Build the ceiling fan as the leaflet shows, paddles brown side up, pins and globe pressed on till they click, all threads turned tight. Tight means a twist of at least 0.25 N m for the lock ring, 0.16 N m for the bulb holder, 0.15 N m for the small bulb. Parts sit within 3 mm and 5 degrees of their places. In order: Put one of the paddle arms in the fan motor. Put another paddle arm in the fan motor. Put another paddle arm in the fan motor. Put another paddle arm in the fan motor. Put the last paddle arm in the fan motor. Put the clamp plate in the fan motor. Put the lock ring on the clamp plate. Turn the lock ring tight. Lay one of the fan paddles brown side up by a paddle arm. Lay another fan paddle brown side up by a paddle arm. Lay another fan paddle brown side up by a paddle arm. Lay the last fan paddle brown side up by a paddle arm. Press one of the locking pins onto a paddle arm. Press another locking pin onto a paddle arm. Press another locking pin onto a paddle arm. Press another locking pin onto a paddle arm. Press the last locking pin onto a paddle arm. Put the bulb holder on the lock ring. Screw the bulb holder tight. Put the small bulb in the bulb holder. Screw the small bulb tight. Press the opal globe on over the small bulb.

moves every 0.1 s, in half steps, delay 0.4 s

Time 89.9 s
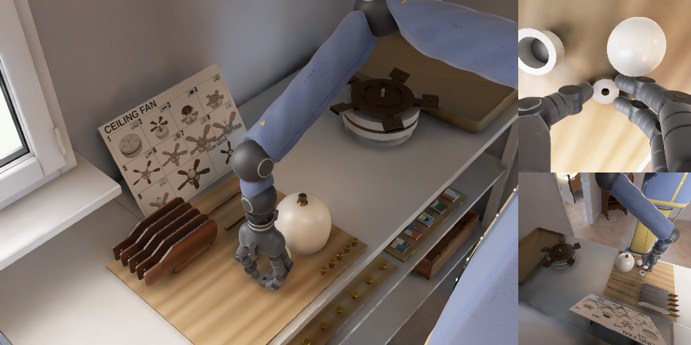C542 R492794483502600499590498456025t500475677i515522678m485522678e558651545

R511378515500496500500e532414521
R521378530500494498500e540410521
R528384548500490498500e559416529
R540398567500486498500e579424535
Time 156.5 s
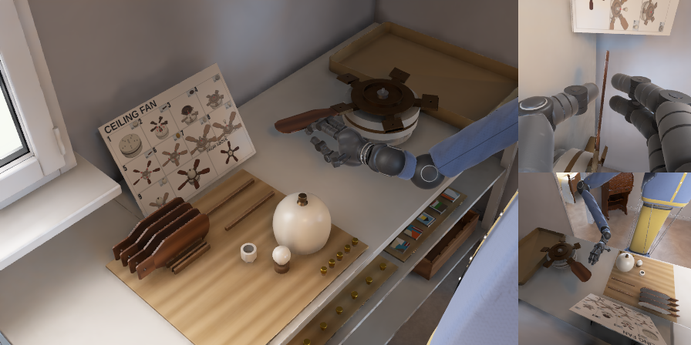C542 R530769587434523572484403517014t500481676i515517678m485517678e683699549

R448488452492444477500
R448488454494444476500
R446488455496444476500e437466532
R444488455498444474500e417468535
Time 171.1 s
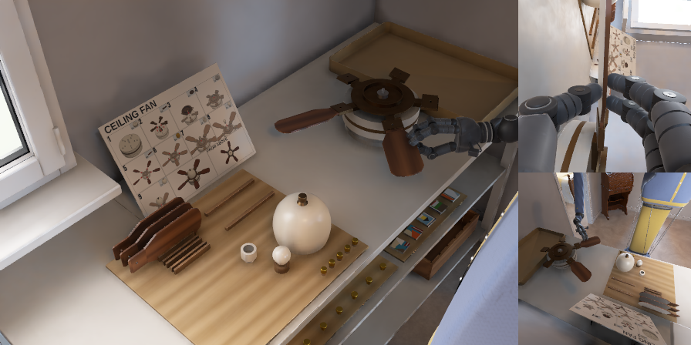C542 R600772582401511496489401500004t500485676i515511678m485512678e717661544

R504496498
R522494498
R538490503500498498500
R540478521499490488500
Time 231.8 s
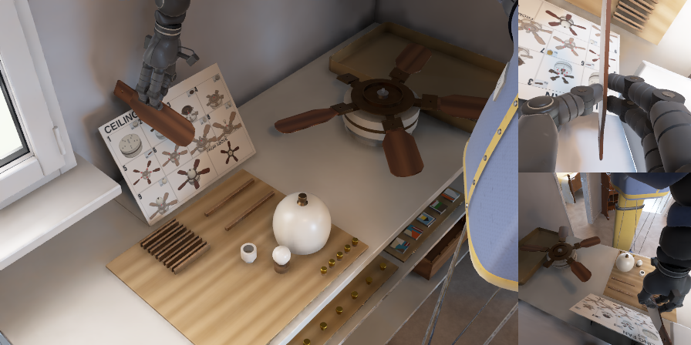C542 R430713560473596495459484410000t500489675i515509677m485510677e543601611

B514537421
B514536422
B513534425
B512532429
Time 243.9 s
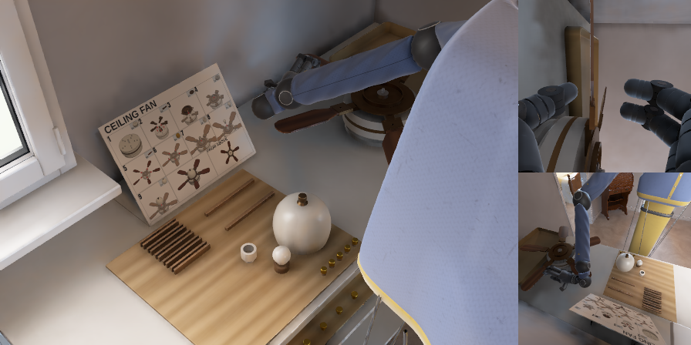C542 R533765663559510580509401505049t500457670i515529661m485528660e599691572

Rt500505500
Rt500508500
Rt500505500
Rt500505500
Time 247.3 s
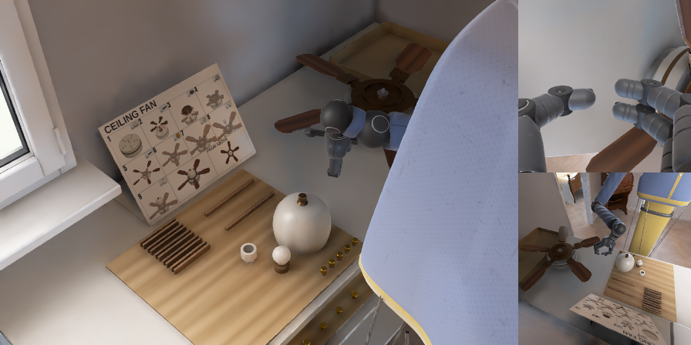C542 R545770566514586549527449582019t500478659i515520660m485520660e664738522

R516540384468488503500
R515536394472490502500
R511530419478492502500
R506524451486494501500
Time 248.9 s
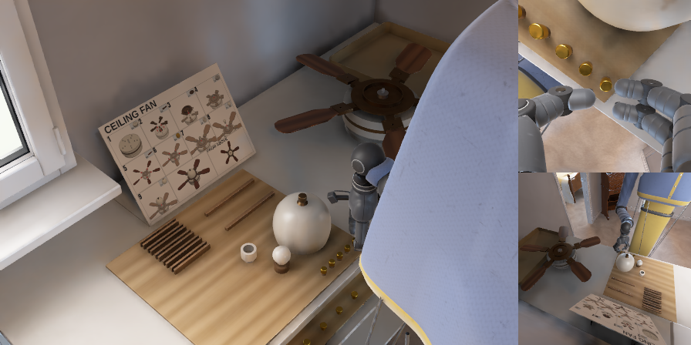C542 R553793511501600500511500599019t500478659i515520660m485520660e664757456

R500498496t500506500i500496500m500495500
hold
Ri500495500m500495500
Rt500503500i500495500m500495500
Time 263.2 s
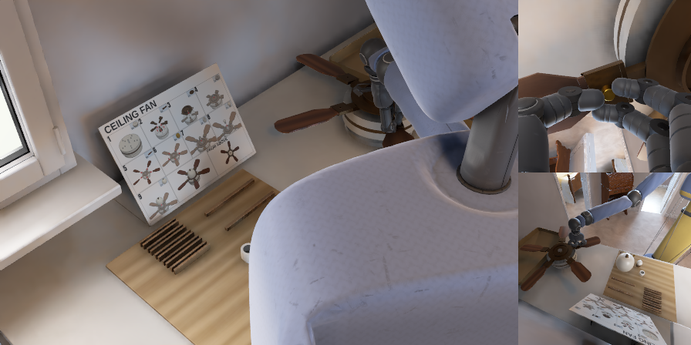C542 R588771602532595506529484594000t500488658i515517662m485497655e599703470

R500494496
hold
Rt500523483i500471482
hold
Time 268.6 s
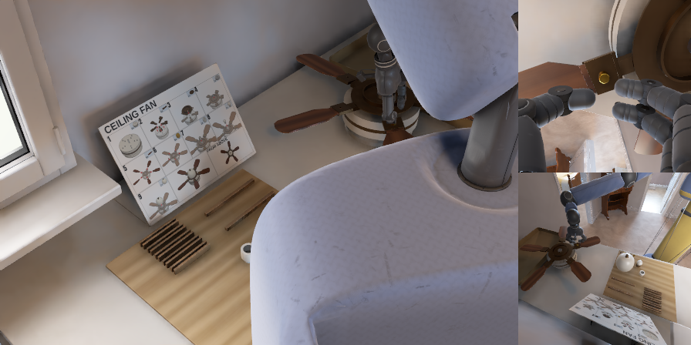C542 R587761602526596509530484594019t500478659i515520660m485520660e603667488

Re463468509
Re461470507
hold
R499494492
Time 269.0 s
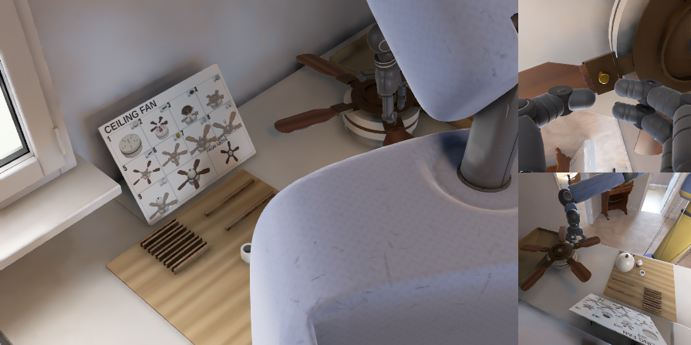C542 R587761602525596508530484594019t500478659i515520660m485520660e601660491

hold
hold
R497496490500498500500
R490490479500490500500
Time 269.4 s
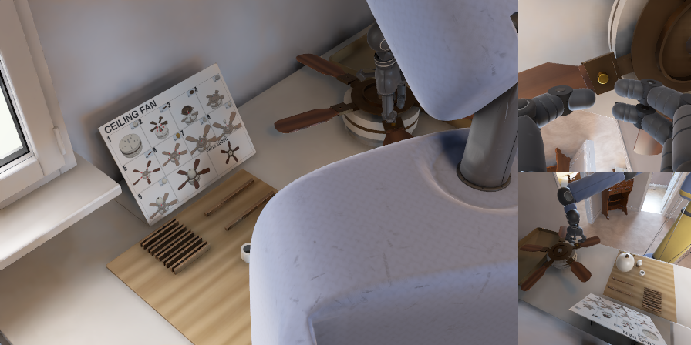C542 R587760602525596509530484594019t500478659i515520660m485520660e598655492

R483484465500482502500e558516495
R478484454498472502500
R471486446498464502500e575512487
R467490439498460504500e579504487
R460488429496454504500e579488487
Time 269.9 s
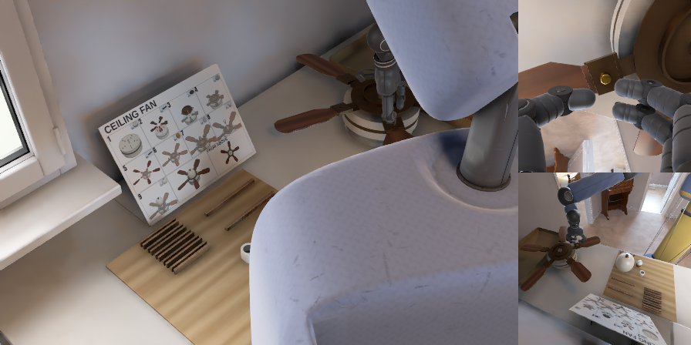C542 R586760601525596509527484595019t500478659i515520660m485520660e602657491

R455488420496446504500e578470491
R453488418494444503500e566452494
R455488418494444503500e556442497
R453486418494444505500e546432500
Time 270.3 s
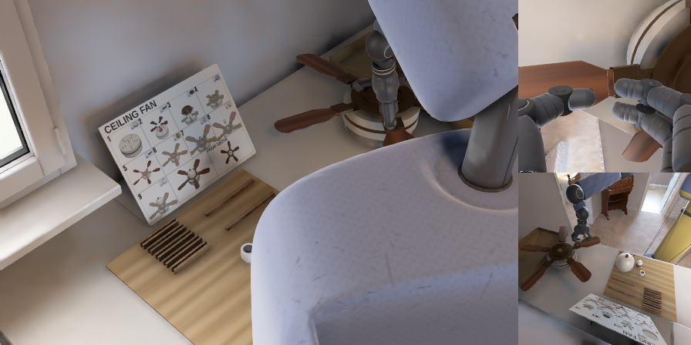C542 R581758590521597515503484599019t500478659i515520660m485520660e623660488

R452488416492442505500e538440499
R455488418492444503500e530464495
R455488418494444503500
R453486420494442503500
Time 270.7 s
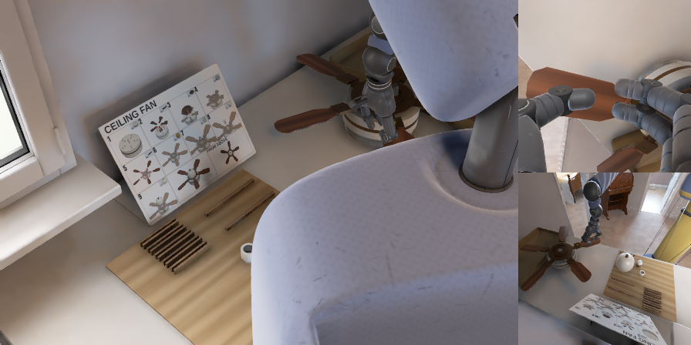C542 R571756574513597520463486592019t500478659i515520660m485520660e640650487

R453488420494442501500
R453488420494444501500
R451488418494444501500
R451488420494444499500e498492502
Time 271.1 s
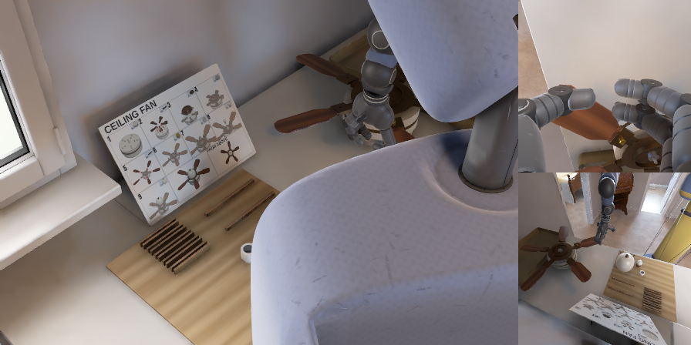C542 R562754556503598520429488569019t500478659i515520660m485520660e648641485

R453488420496442498500e492488505
R453488420496442498500
R453488420496444498500
R453490422496444498500
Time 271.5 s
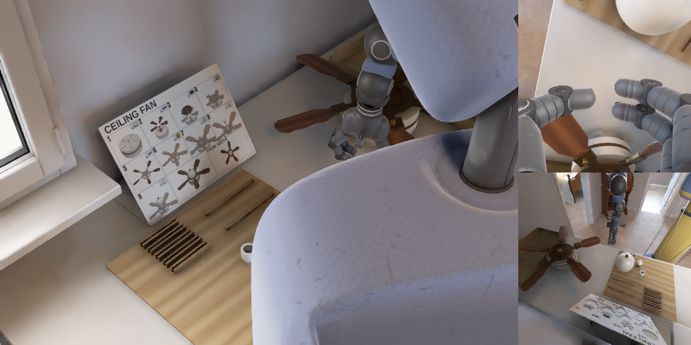C542 R552752539495599516406490534019t500478659i515520660m485520660e651640484

R453488422496444496500
R453488420496444496500e469490513
R451488420498444496500e467490513
R453488422498446496500e465492513
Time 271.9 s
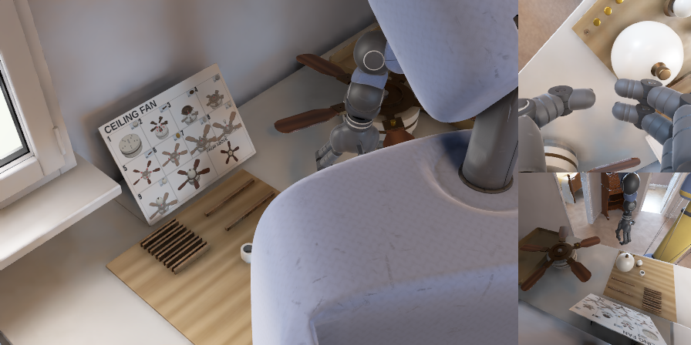C542 R541750521491599511401492491019t500478659i515520660m485520660e649637485

R453490422498446496500e453472518
R453490420498444496500e440454521
R453488422498444496500e439460519
R453488422498444496500
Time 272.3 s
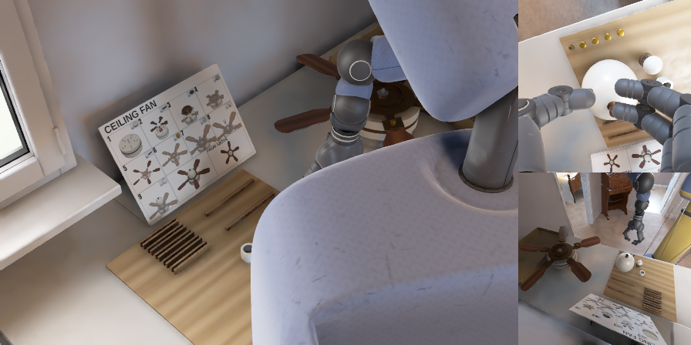C542 R531748504490599505413494450019t500478659i515520660m485520660e642635488

R453488420500444496500
R453486420500446496500
R455490420500446496500
R453490420502444496500e415464511
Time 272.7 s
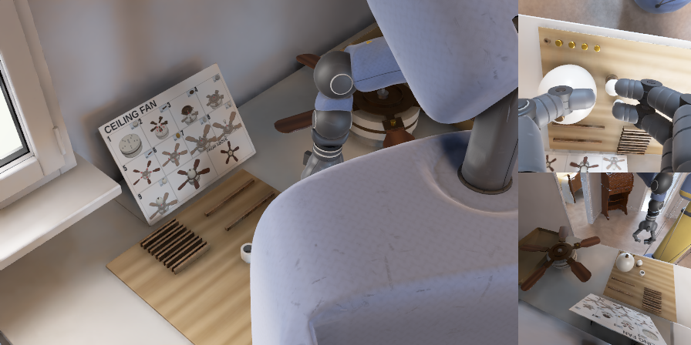C542 R521746487492600500441496419019t500478659i515520660m485520660e629627492

R453490420502444498500e404442506
R451488420502444498500e406458502
R453490418502444496500e410480500
R455488422502446498500
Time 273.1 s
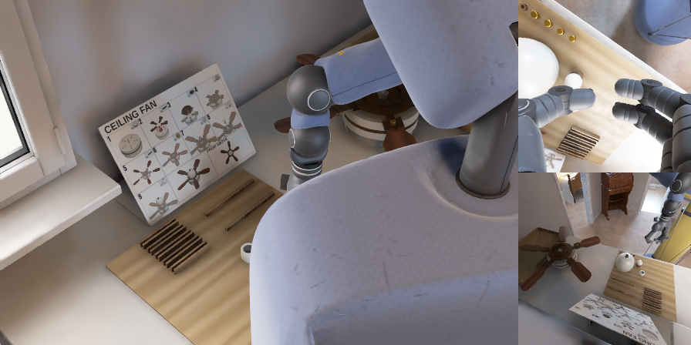C542 R512744470496600498480497402019t500478659i515520660m485520660e614625495

R459492425502450498500
R469498443502462498500
R479502464500476500500
R488502483500488500500
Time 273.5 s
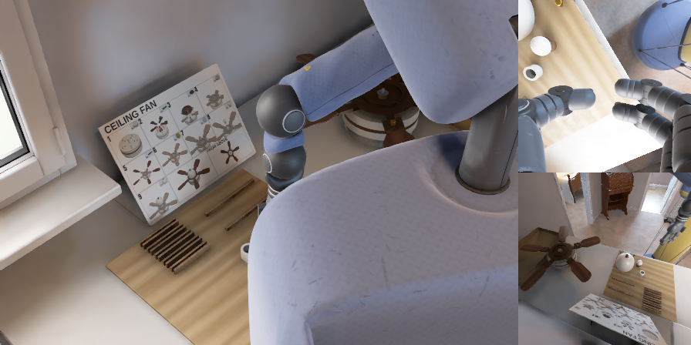C542 R501742453499600499523499403019t500478659i515520660m485520660e591615496

R495500492
hold
hold
hold
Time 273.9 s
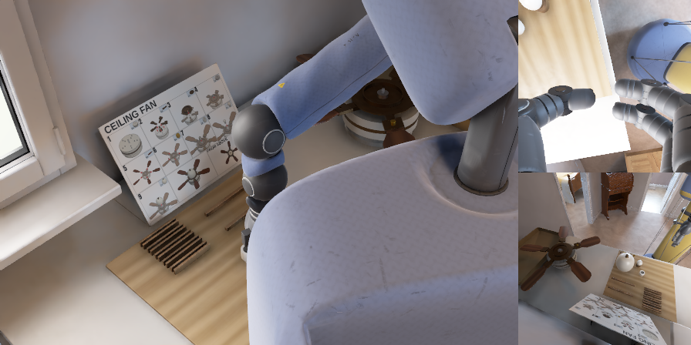C542 R495742441500600500550500414019t500478659i515520660m485520660e577615494

hold
R498500498
hold
R498500498
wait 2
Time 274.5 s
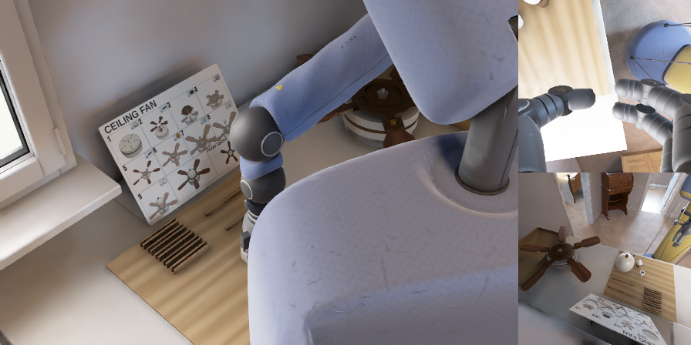C542 R494742440500600500552500415019t500478659i515520660m485520660e576615494

hold
B501497502
B504490506
B508483510
B511476514
B513470517
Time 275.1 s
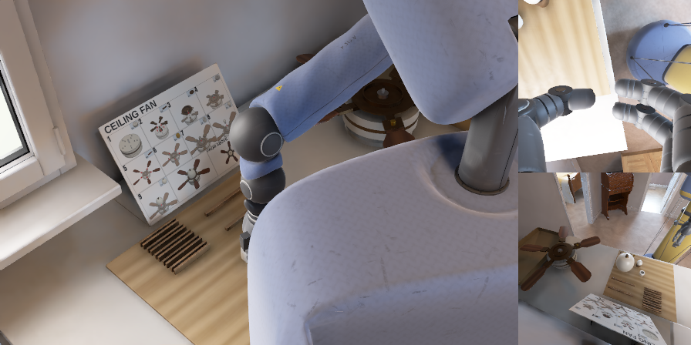C542 R494743440500600500552500414019t500478659i515520660m485520660e576615494

B516463521
B519458525
B521454527
B523450529
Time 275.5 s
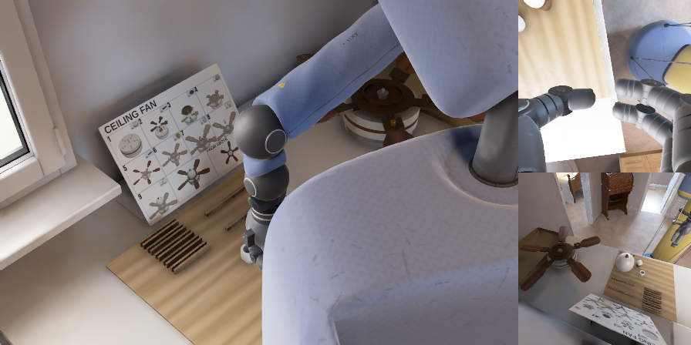C542 R497743443500600500554500416019t500478659i515520660m485520660e577615499

B524447531
B525445533
B526443534
B527443533
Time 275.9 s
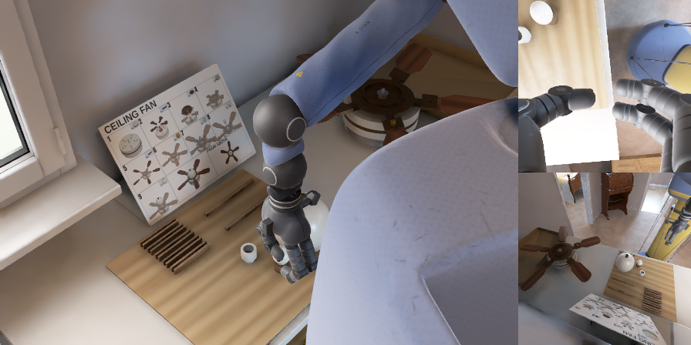C542 R505743450500600500560500420019t500478659i515520660m485520660e581615513

B526444533
B525445532
B525447531
B523451529
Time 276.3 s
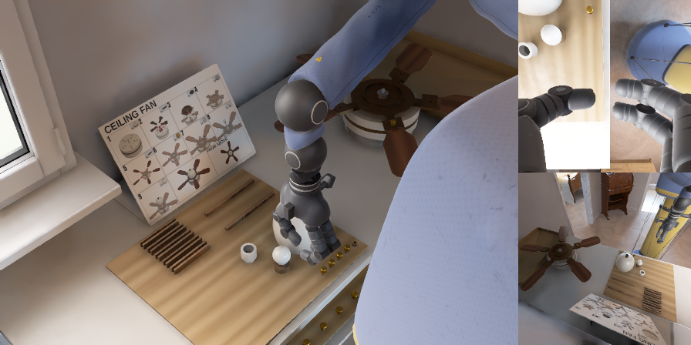C542 R514743461500600500568500427019t500478659i515520660m485520660e584615531

B521454527
B518459524
B516464521
B513470518
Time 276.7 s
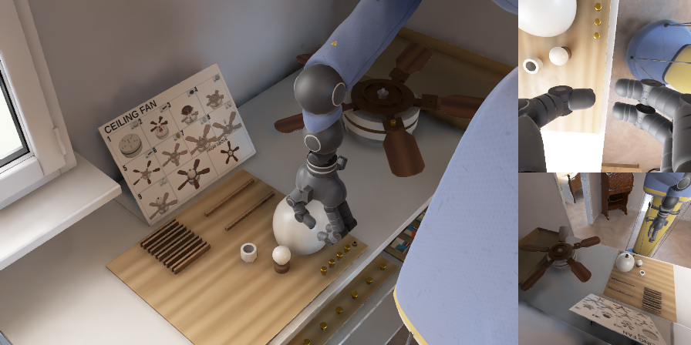C542 R523743474500600500575500433019t500478659i515520660m485520660e585615549

B510477514
B508484509
B505490505
hold
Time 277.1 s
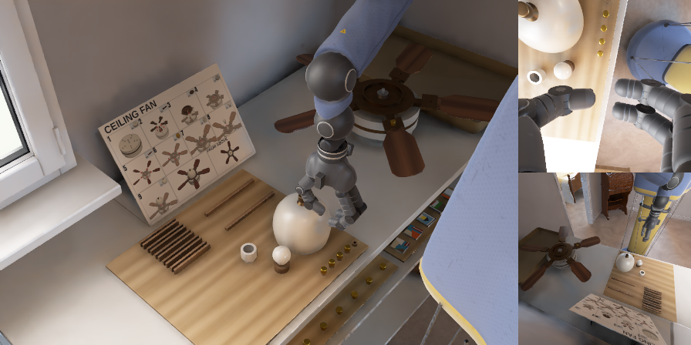C542 R529743483500600500579500439019t500478659i515520660m485520660e584615563

hold
hold
hold
hold
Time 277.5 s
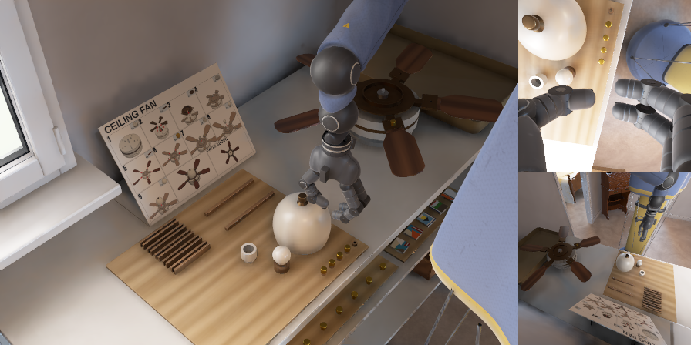C542 R530743488500600500581500442019t500478659i515520660m485520660e584615569

R498516500500498500500
R494538497500496500500
R490562495500494500500
R488582495500494500500
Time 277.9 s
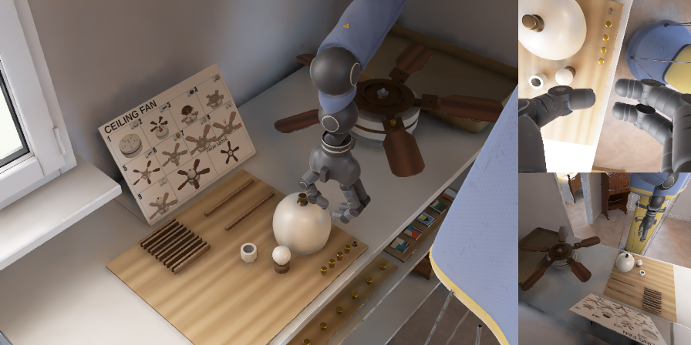C542 R530742487500600500581500442019t500478659i515520660m485520660e584615570

R490594497500494500500e491570491
R492598497e493570491
R496594498502498502500e499568494
R498588498e501568492
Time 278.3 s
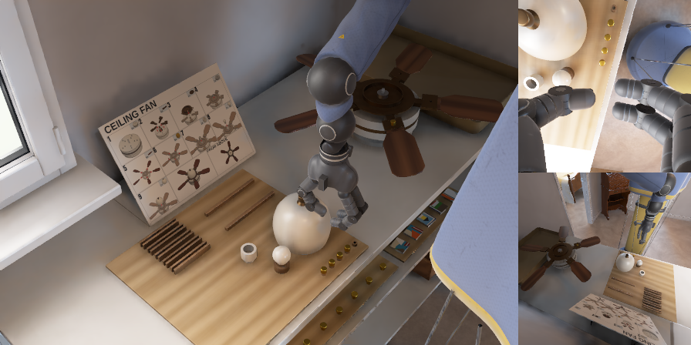C542 R529751487500600500583500444019t500478659i515520660m485520660e583622569

R500582498e503562492
R500578496500500502500e505560492
R498558496e508546495
R500538498e506528497
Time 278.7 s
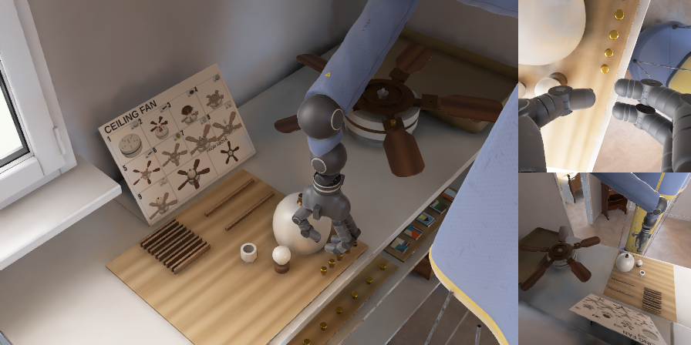C542 R527770487501600500585499447019t500478659i515520660m485520660e580637566

R500516498
hold
hold
hold
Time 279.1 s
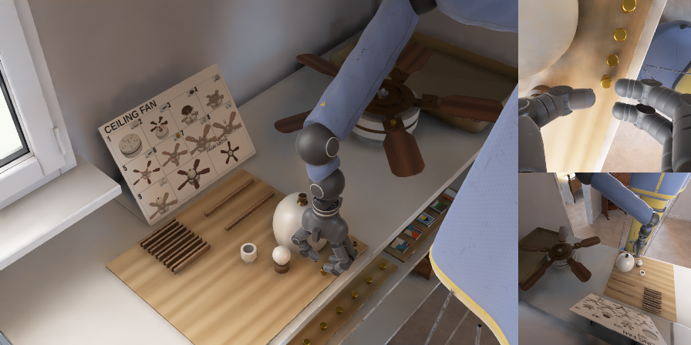C542 R527788488501600500585500447019t500478659i515520660m485520660e580649564

hold
R500498498
R500498500
hold
R500498498
hold
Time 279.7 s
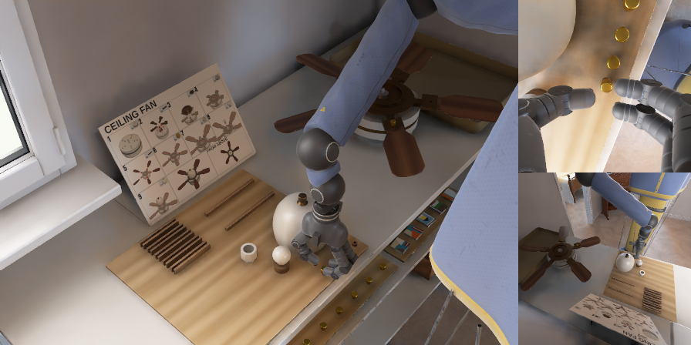C542 R527791488500600500585500447019t500478659i515520660m485520660e580651564

hold
R499510492500498500500
R499520490
R499522492
R502516496
R500508498
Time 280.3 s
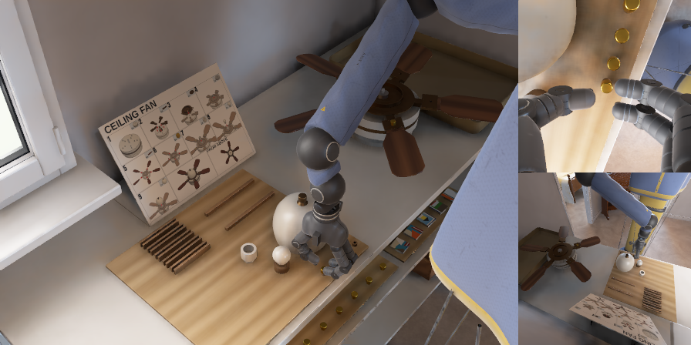C542 R527791488500600500585500447019t500478659i515520660m485520660e581651564

hold
hold
Rt500504500i500496500m500496500
Rt500505500i500495500m500495500
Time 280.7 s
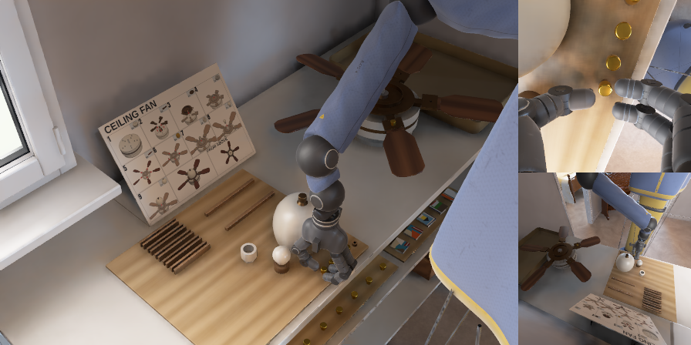C542 R528796487500600500585500448019t500478659i515520660m485520660e580654563

Ri500495500m500495500
Rt500504500i500495500m500495500
Rt500503500i500495500m500495500
Rt500499500i500501500m500495500
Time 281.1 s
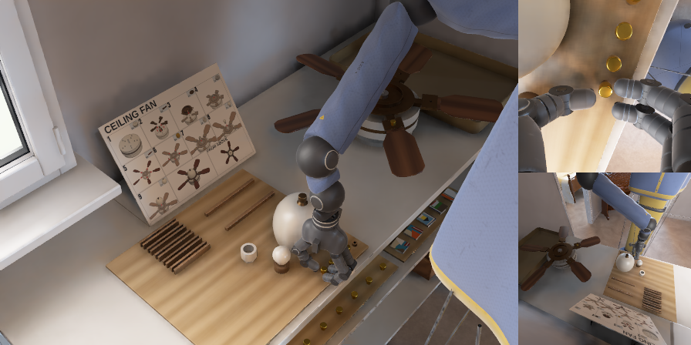C542 R527796487500600500585500448016t500480659i515518660m485519660e580655563

Ri500501500m500495500
Rm500495500
Rt500502499i500497499m500500499
Rt500504498i500496498m500500498
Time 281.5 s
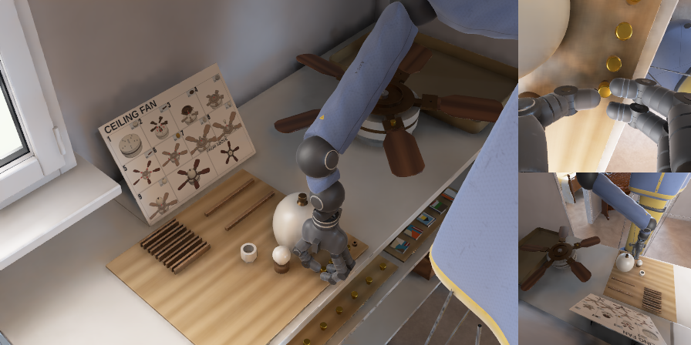C542 R527796487500600500585500448007t500484659i515515661m485512660e580655563

Rt500504498i500496498
hold
Rt500503499
hold
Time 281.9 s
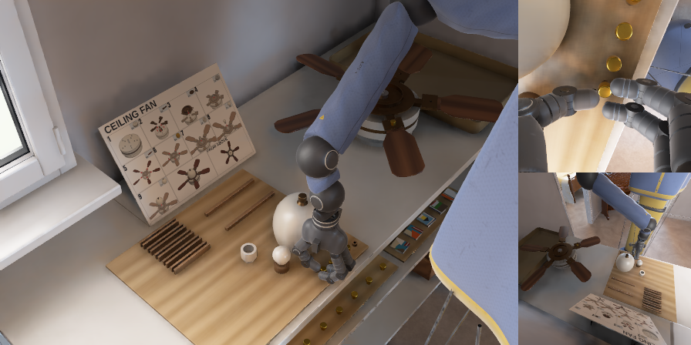C542 R527796487500600500585500448007t500483659i515515660m485508660e580655563

Ri500496498
Rm500500501
Ri500495498
R500496498m500499500
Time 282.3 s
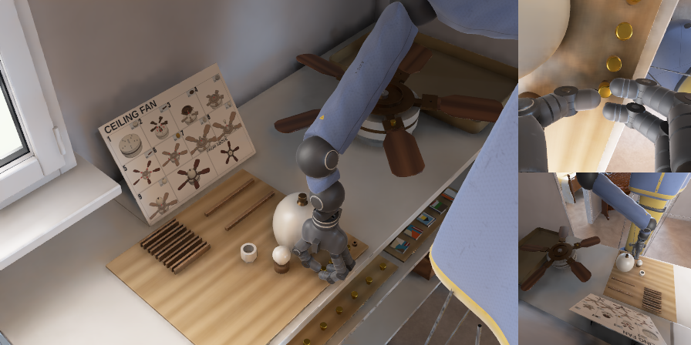C542 R527796487500600500585500448005t500484658i515515660m485509658e580655563

R500478498t500503499
R500454498
R502424504
R503400512500504498500t500504498i500494497m500499500e510426523
R505388532500508498500e521412528
R506390550500512496500
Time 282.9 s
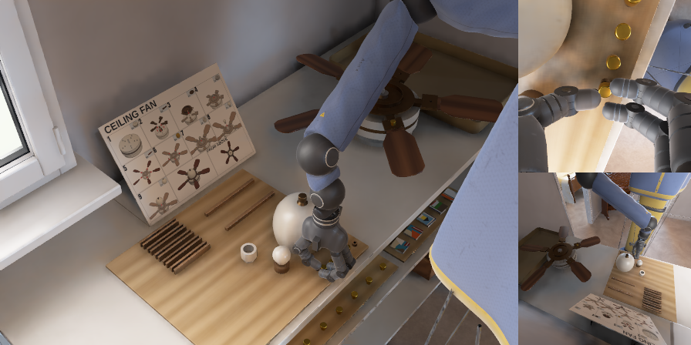C542 R527793487500600500585500448005t500484658i515515661m485508659e580653563

R511406575500516496500t500505498i500493497m500499500
R513428597499522494500
R516452615499526494500
R515472621497526494500e580468539
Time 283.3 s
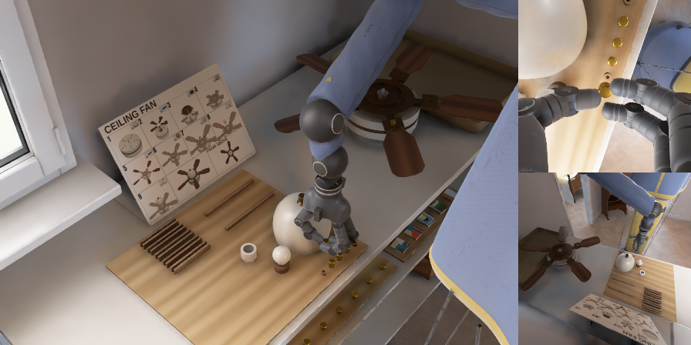C542 R528772492500600500583500444004t500484658i515515661m485508659e583638568

R517490623497526494500
R517498623499526494500
R517502623499528494500
R515502623500528496500
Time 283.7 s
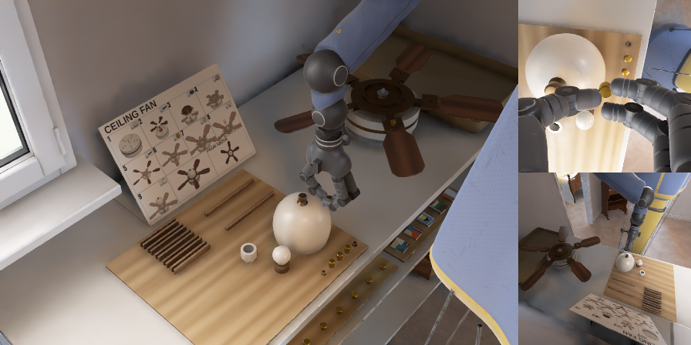C542 R531758515503600499572497431004t500485659i515515661m485507658e598625578

R517502625500528496500e554498517
R517500625498528496500e545496514
R517500623498526496500
R517502623500526496500
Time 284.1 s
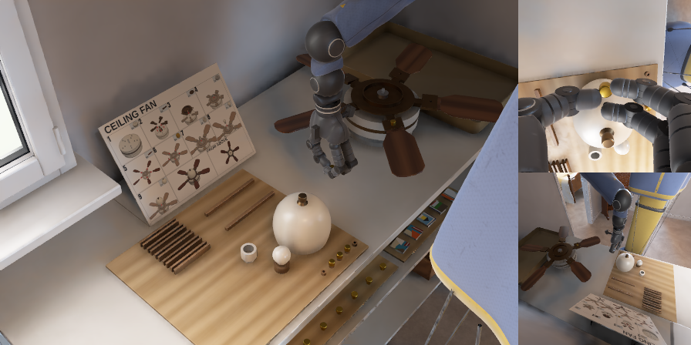C542 R535758542507600496556492418004t500485659i515515661m485507658e614622584

R517502623500528496500
R517500623498528496500
R517500625498526496500e500508500
R517502623498526496500
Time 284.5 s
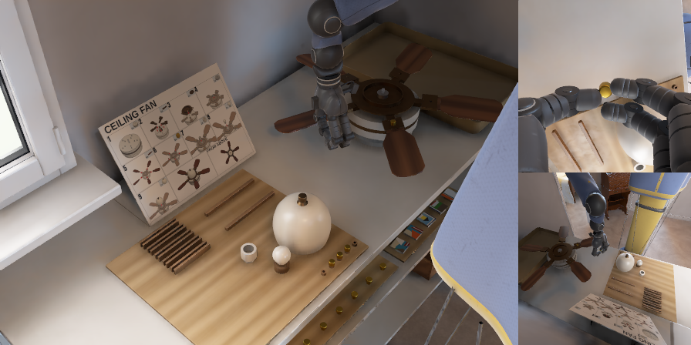C542 R539759571509599491538489408004t500485659i515515661m485507658e625621587

R517500625498528496500
R518502619498526498500
R515508605500522498500
R513516583500520498500
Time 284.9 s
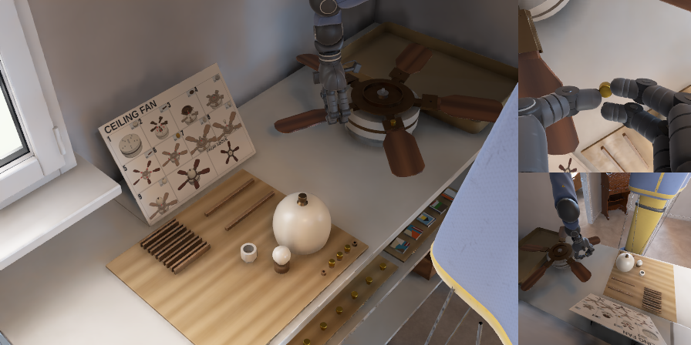C542 R543760595510599487520485403004t500485659i515515661m485507658e629623588

R508524545502512498500
R505530512
R502518496502500500500
R501504494
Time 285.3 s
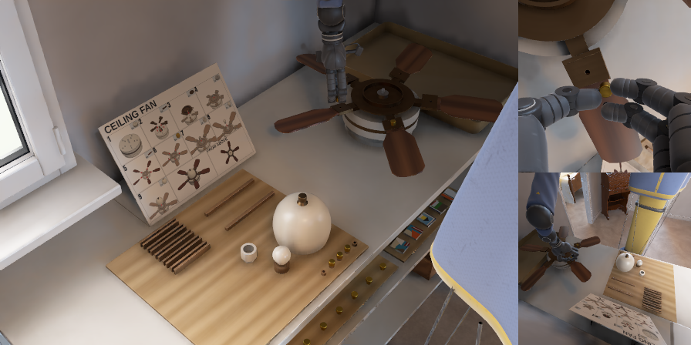C542 R547761624508598481499481402004t500485659i515515661m485507658e624628587

R502498496502500500500
hold
R500498496
R501502494
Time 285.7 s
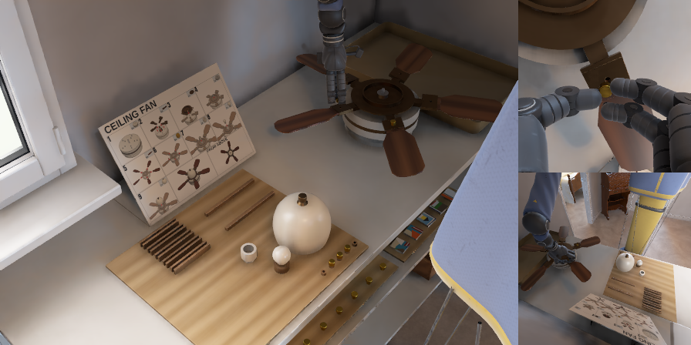C542 R548766628508598481494481402004t500485659i515515661m485507658e621633586

R505504492502502500500
R505504492
R505504492502502498500
hold
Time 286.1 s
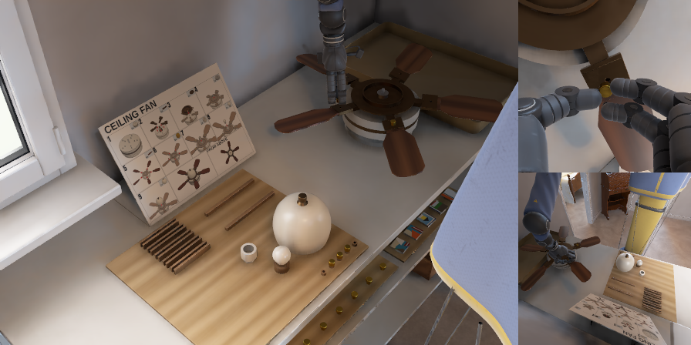C542 R548767628508598481495482402004t500485659i515515661m485507658e621633586

hold
hold
hold
hold
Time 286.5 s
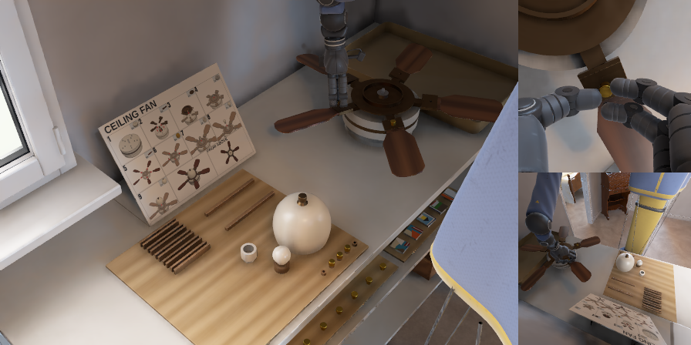C542 R549768627509598482493483402004t500485659i515515661m485507658e623633586

R502496496
hold
R500496496
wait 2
R500500496
